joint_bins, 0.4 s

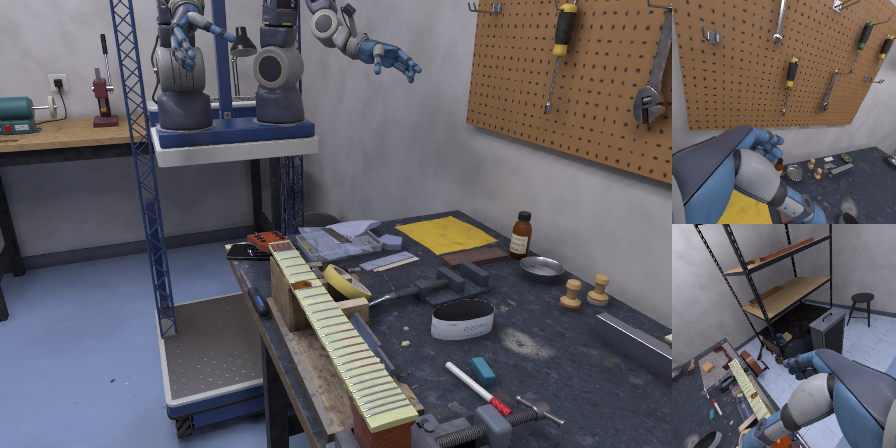R joints 0 -7 -1 135 26 -3 61, 651 -118 489, 65 57 -50, 48 -82 -31, 81, tips 13 -10 103, 18 89 104, 3 90 105, -11 90 102. L joints 49 3 36 147 39 -40 50, 614 294 434, 87 -4 -49, -2 -100 3, 79, tips 13 10 103, 16 -89 104, 3 -73 104, -11 -78 103. Torso joints 634. Camera 1627 -265 533, -86 35 -38, 37 93 1

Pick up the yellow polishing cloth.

128 128 128 128 128 128 128 255 128 128 128 128 128 128 128 128 128 128 128 128 128 128 128 128 128 128 128 192 128 128 128 128 128 128 130 140 106 129 145 97 128
